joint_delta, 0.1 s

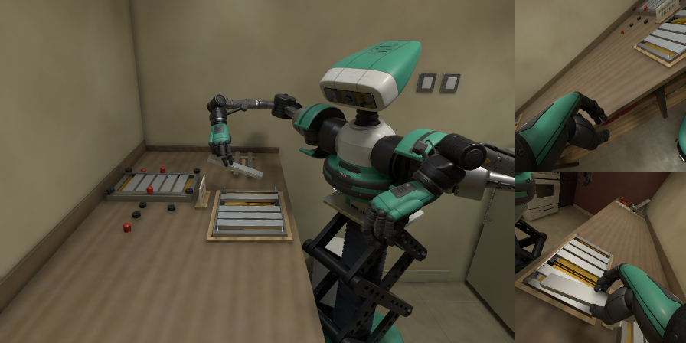R joints 82 107 -64 114 133 -80 -49, 337 -377 145, -16 10 -98, 50 87 1, 27, tips 15 26 125, 23 63 124, 6 72 126, -11 43 56, -22 42 51. L joints 96 115 -59 140 113 -70 0, 327 304 197, -1 1 -100, -88 48 1, 16, tips 15 -31 125, 23 -62 126, 7 -62 126, -10 -40 66, -21 -39 59. Torso joints 212. Base. Camera 848 653 573, -49 -79 -38, -86 52 3

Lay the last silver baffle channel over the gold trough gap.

R500500499498500499498485t499510497i500500500m500490497r500500500l501499501 L500498501501499500503501t500500500i500500500m500500500r500500500l500500499 B502543502
